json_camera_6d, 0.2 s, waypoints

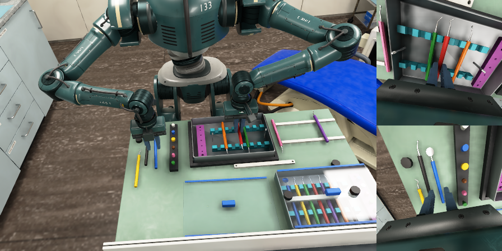R -123 71 971, 8 68 73, 99 -13 1, 24. L 185 11 1007, 8 69 72, -100 8 4, 9. Base. Camera 1647, -8 -69 -72
{"right": {"position": [-0.123, 0.071, 0.971], "rotation": [-0.097, -0.722, 0.685, 0.992, -0.127, 0.007], "gripper": 0.024}, "left": {"position": [0.185, 0.011, 1.007], "rotation": [0.030, 0.724, -0.689, -0.996, 0.076, 0.036], "gripper": 0.009}, "base": [0.000, 0.000, 0.000]}

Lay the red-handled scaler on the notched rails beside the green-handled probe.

{"right": {"position": [-0.122, 0.075, 0.975], "rotation": [-0.097, -0.722, 0.685, 0.992, -0.127, 0.007], "gripper": 0.024}, "left": {"position": [0.185, 0.013, 1.010], "rotation": [0.030, 0.724, -0.689, -0.996, 0.076, 0.036], "gripper": 0.000}, "base": [0.000, 0.000, 0.000]}
